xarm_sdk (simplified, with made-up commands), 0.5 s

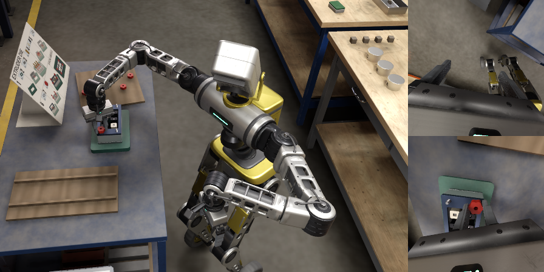R 362 -420 99, 0 1 -100, 98 -21 -1, 29. L 360 241 182, 1 1 -100, -32 -95 -1, 110. Base. Camera 909 744 1320, -49 -51 -71, -76 65 6
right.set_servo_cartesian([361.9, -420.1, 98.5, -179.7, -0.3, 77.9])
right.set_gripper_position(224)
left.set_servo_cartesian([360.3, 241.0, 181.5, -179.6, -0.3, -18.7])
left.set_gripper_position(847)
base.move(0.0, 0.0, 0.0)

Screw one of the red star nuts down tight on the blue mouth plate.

right.set_servo_cartesian([361.3, -420.5, 99.7, -179.7, -0.3, 76.9])
right.set_gripper_position(324)
left.set_servo_cartesian([360.0, 241.1, 181.7, -179.6, -0.3, -18.7])
